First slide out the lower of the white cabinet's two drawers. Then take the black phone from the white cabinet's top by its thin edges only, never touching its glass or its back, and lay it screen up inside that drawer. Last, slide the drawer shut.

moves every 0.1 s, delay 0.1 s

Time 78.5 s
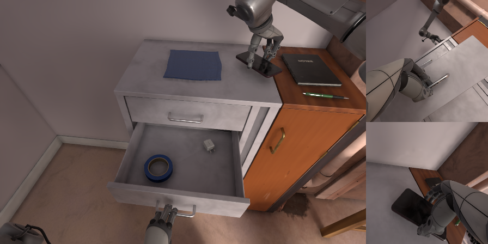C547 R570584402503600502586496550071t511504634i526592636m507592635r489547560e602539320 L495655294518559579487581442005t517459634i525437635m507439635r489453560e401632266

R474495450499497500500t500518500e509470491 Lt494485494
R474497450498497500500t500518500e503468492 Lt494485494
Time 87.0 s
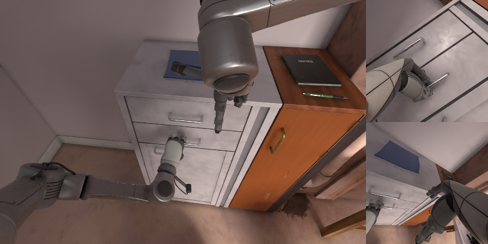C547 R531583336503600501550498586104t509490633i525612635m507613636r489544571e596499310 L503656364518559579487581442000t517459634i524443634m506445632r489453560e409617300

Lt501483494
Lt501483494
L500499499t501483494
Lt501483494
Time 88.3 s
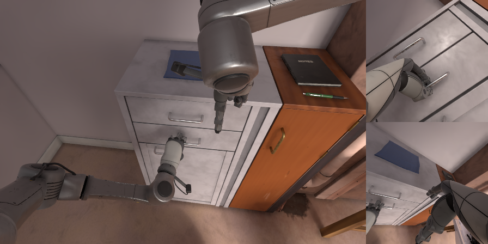C547 R531583336503600501550498586104t509490633i525612635m507613636r489544571e596499310 L503656364518559579487581442000t517457633i525442633m506445632r489453560e409618300

Lt500500499
L500497500t500498499i500498500m500498500
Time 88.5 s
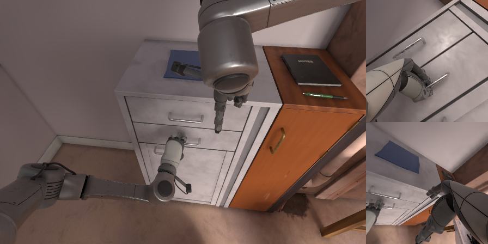C547 R531583336503600501550498586104t509490633i525612635m507613636r489544571e596499310 L503655365518559579487581442002t516462634i525442633m506445632r489453560e409617300

Lt501496499i500498500m500498500
Lt501497499i500497500m500497500
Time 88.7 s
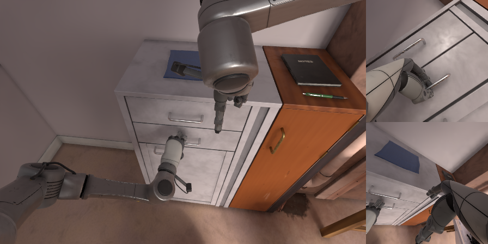C547 R531583336503600501550498586104t509490633i525612635m507613636r489544571e596499310 L503655365518559579487581442005t516463634i525441633m506444632r489453560e409617300

Lt500501499i500494501m500493501r500501502
Lt499506499i501489501m500488502r500502505
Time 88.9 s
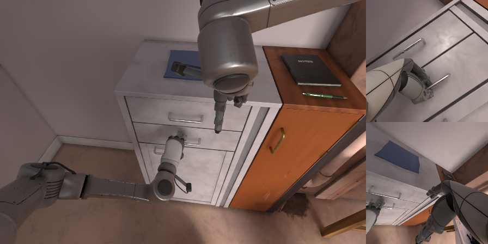C547 R531583336503600501550498586104t509490633i525612635m507613636r489544571e596499310 L503655365518559579487581442008t516464634i525438633m506441632r489454561e409617300

Lt498511500i501487502m501486503r500503507
Lt498511500m501489502r500502507
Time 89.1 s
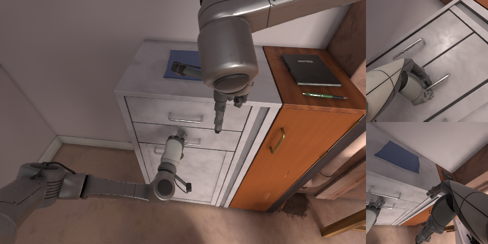C547 R531583336503600501550498586104t509490633i525612635m507613636r489544571e596499310 L503655365518559579487581442017t516467633i525433634m506434634r489455564e409617300

Lt499506500r500501506
Lt500501500m500493501
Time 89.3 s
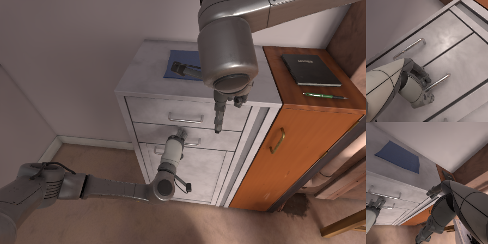C547 R531583336503600501550498586104t509490633i525612635m507613636r489544571e596499310 L503655365518559579487581442030t515474634i526426635m507430634r489457568e409617300

hold
Lm500493502r500500501
L499496496m500493502
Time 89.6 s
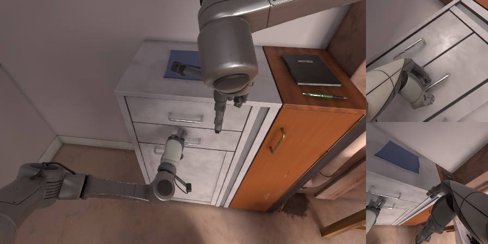C547 R531583336503600501550498586104t509490633i525612635m507613636r489544571e596499310 L503655365518559579487581442031t515474634i526426635m507428634r489457571e409617300

L498492491m500492502
L497487481
